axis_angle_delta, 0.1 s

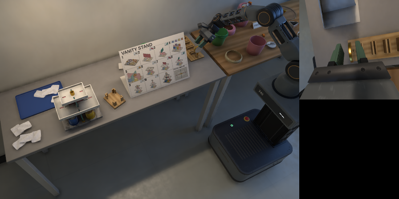R 306 -533 138, 66 1 -75, 1 -100 0, 34. Base. Camera 1137 452 1219, -26 -53 -81, -91 42 1

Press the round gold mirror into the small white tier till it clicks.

position: 0.0 0.0 -1.9; rotation: 0.01 0.00 1.00 0.5
base: 0.0 0.0 0.0
